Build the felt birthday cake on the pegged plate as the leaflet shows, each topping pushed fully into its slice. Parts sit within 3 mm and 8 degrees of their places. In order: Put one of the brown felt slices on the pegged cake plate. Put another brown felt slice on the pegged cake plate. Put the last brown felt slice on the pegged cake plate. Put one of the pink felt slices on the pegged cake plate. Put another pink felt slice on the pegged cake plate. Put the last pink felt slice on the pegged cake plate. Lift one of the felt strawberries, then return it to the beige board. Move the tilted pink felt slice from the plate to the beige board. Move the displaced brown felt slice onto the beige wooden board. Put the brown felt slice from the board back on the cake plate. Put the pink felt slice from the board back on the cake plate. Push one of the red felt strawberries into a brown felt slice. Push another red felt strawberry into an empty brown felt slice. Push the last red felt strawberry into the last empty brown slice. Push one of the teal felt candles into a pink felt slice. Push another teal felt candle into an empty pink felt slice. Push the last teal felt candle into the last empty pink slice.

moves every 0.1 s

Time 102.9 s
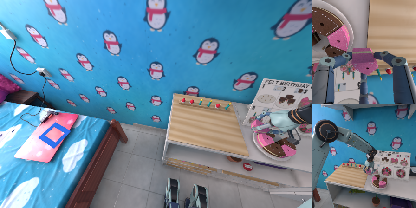C550 R636627311493597524425479562055t500465647i531518646m470517646e578523252

R545500497504482500500t500504499i496497499m503499500
R545500497504482500500
R544501497504483500500
R543502497504483500500
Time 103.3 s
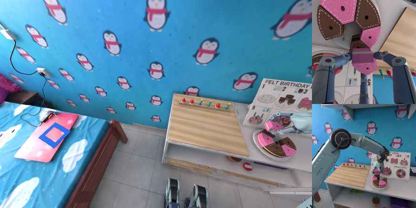C550 R655627310485595526411476539054t500465646i530517646m470517646e594533254

R541503498504484500500
R532506498504488500500
R521507498503492500500
R511504499
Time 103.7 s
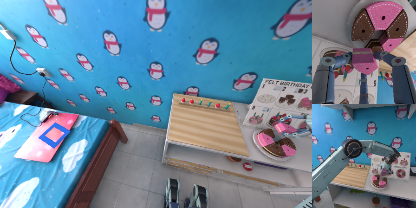C550 R669629308479594528406473519053t500466646i530517646m470517646e607545255

R504501500501499500500
R500500500
hold
hold
